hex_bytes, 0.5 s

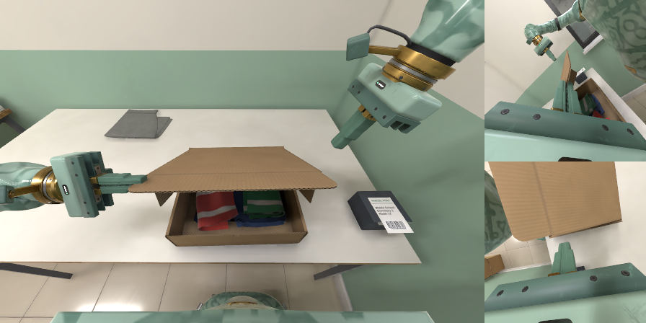R 191 211 237, -29 96 0, -1 -1 100, 0. L -190 247 165, 100 -1 2, 2 84 -55, 2. Base. Head 0 49. Camera 566, 0 75 66, 100 0 0

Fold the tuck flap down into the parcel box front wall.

800800800800800800FFC80282D7FD7FF8099C8FF7800800800800800
